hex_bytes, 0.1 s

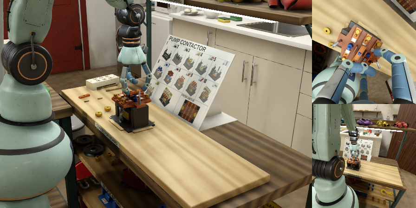R -80 428 1215, 1 100 -1, 54 -1 -84, 44, tips 0 20 114, 32 17 147, -31 17 148. Base. Camera 589, 0 37 93, 100 0 0

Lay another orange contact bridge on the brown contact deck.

7F88068078007E380ECB1800800800800800800800800800800800800
